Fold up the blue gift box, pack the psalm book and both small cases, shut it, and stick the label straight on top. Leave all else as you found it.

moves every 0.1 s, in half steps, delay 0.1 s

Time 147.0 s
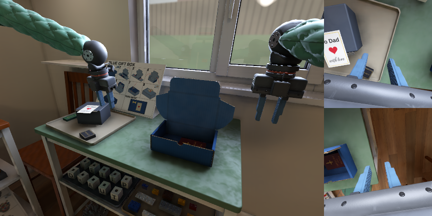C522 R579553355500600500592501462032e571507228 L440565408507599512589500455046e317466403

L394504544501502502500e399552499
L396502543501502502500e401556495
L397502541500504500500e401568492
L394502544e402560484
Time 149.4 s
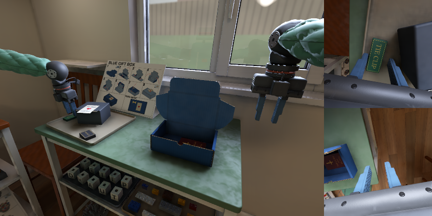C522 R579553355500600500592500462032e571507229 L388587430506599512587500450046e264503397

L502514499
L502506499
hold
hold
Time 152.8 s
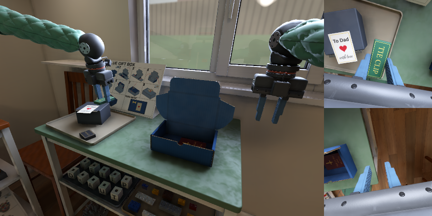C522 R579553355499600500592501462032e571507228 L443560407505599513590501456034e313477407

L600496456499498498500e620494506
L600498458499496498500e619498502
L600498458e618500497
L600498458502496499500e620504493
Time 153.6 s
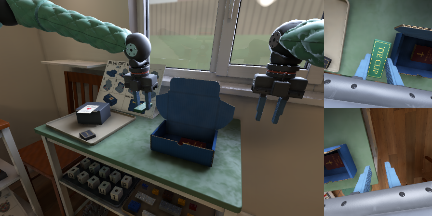C522 R579553355499600500592501462032e571507228 L487560389505599513592501460034e360473404

L602502467e615524474
L597512468502498499500e610530474
L572544475502498499500e592544483
L538570487e563552496
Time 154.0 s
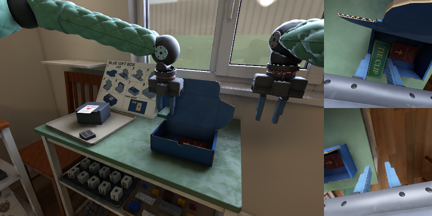C522 R579553355499600500592501462032e571507229 L508562382504599512592501462034e382475399

L513554497500498497500
hold
hold
hold
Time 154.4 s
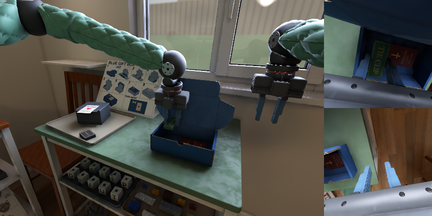C522 R579553355500600500592500462032e571506229 L511571382505599513593500463034e388481398

hold
hold
L497498503
hold
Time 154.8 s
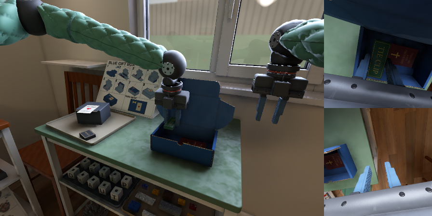C522 R579553355499600500592501462032e571507228 L512571381505599513593500463034e389481398

hold
hold
hold
L497530500
L496562501
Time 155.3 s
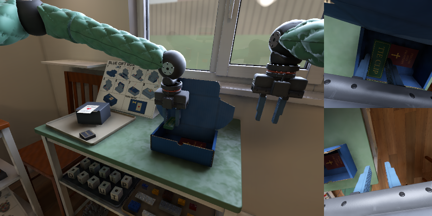C522 R579553355500600500592501462032e571507228 L511571382505599513593500463034e388481398

L494580499500502500500e526552507
L497570500e524544504
L496552498e522540502
L496532498e517532502
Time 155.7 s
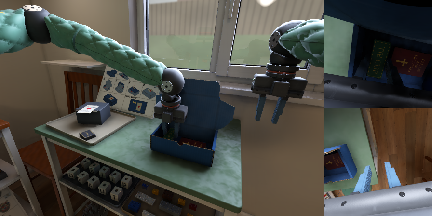C522 R579553355499600500592501462032e571507229 L511586382505599513593500462034e391488400

L497516500
L497508500
L497502500
L499500498500500500510
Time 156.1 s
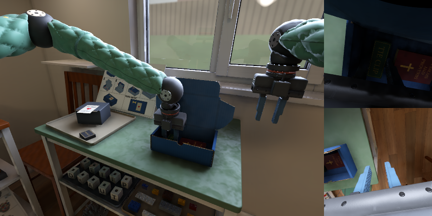C522 R579553355500600500592501462032e571507228 L511592382505599513593500462034e392491400

L499500498500500500506
hold
hold
hold
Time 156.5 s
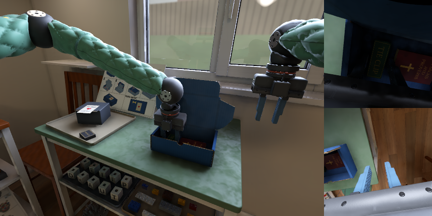C522 R579553355499600500592501462032e571507229 L511592382505599513593500462044e392491400

hold
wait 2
L497456500
L497414500e495472494
L496390498500502500500e494460489
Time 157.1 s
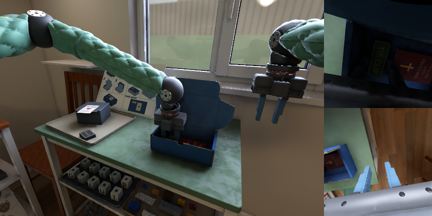C522 R579553355499600500592501462032e571507229 L511590382505599513593500462040e391490400

L490392498500504500535e488464492
L468410502500508500500e470472501
L443434505500510500500e450476512
L417462505500512500500e432486521
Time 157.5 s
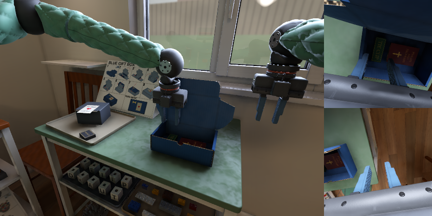C522 R579553355499600500592501462032e571507229 L509568382505599513591500459054e385479399

L401488505500512500500e422498527
L397502506500512500500e419506527
L394504505498510501500e415508525
L393504504498510501500e413510523
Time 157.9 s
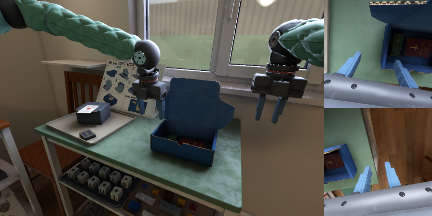C522 R579553355500600500592500462032e571507229 L490564384507599513587500451075e366475404

L396504504498510501500e413510519
L394504505500512500500e410512516
L396504504500512500500e410514513
L397504506500512500500e411516510
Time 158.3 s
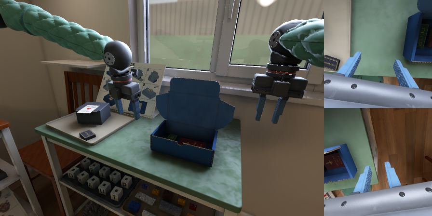C522 R579553355499600500592501462032e571507228 L468566385508599512583500445075e345475408

L394504505500510503500e405518507
L397504506500510503500e408524504
L397504506500512500500e402522499
L394504505500512500500e398522494
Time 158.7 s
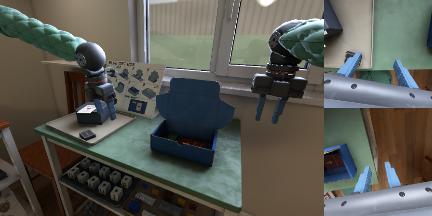C522 R579553355499600500592501462032e571507228 L447567386509599511578500438075e323478409

L400504503498510501500e406524491
L437502502
hold
L500498500
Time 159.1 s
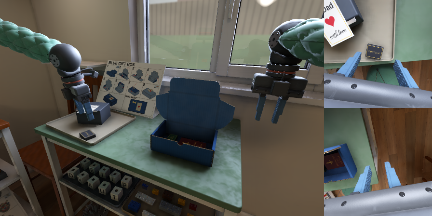C522 R579553355500600500592500462032e571507228 L428568388510599510574499433075e303481407

hold
L496502501
L487528500
L481558502
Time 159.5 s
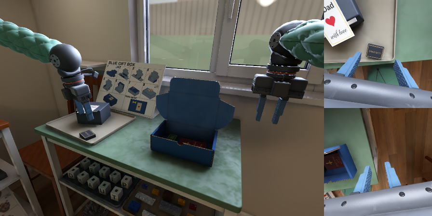C522 R579553355499600500592501462032e571507229 L428569388509599510574500433075e303481407

L486576501e514540517
L494578499e522536518
L497562497
L499542498
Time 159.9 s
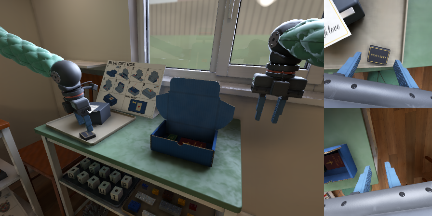C522 R579553355500600500592500462032e571507229 L426583388509599510574500433075e304488409

L497522500
L497514500
L497506500
hold
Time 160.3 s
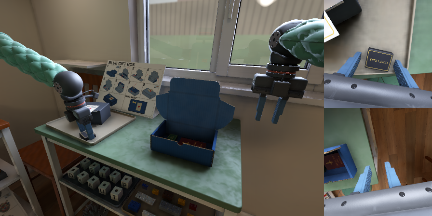C522 R579553355500600500592501462032e571507228 L426590388509599510574500433075e305492411

hold
L497498500500500500468
hold
hold
hold
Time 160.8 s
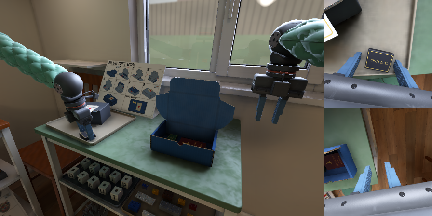C522 R579553355499600500592501462032e571507228 L426591388509599510574500433065e305492411

L499498498
hold
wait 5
L497498497
hold
